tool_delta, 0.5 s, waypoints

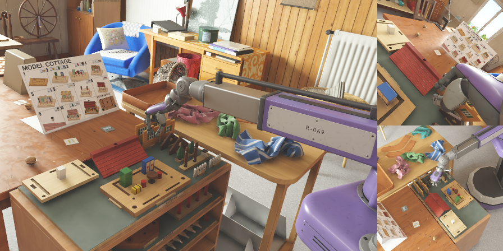R -72 557 1075, -1 100 -2, -89 0 46, 14, tips 15 33 122, 24 62 123, 7 62 123, -9 31 78, -18 32 70. Base. Camera 692, 5 43 90, 99 -10 0

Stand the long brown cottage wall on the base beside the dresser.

R388572491500498526501t500500500i500500500m500500500r500500499l500501501 B502500500
